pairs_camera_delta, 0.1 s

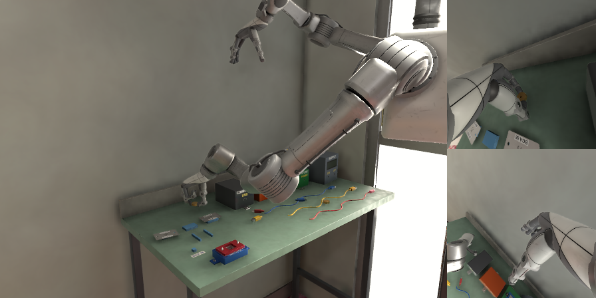R 87 -333 1213, 2 97 23, -82 -11 57, 104, tips 9 -10 133, 25 112 135, 7 113 135, -11 113 131. L -110 214 1248, 0 97 24, 95 7 -30, 8, tips 17 -33 122, 18 -68 124, 7 -47 70, -11 -45 62. Camera 522, -2 -97 -23

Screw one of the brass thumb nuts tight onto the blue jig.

R: position x=+0 y=+0 z=+0 rotation rx=+0.0 ry=+0.0 rz=+0.1 | L: position x=+0 y=-2 z=+0 grip=-8 thumb thumb_x=+1 thumb_y=-7 thumb_z=-2 index index_x=+1 index_y=+6 index_z=-2 middle middle_x=+0 middle_y=-1 middle_z=-2 ring ring_x=+0 ring_y=-2 ring_z=-2
